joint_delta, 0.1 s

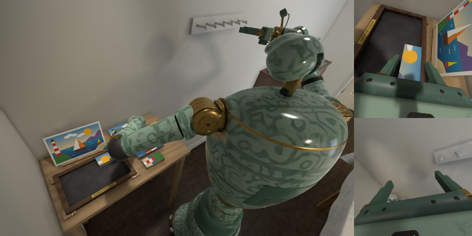R joints 87 32 -42 121 -134 66 26, 441 -1 626, 54 84 -7, 82 -55 -16, 110. L joints -9 63 -16 96 72 -133 7, 210 619 47, -41 67 -62, 85 52 0, 70. Torso joints 425. Camera -378 422 827, 73 -16 -66, -11 -99 11

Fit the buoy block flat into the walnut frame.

R501500500499501501499500 L503510488575483470481500
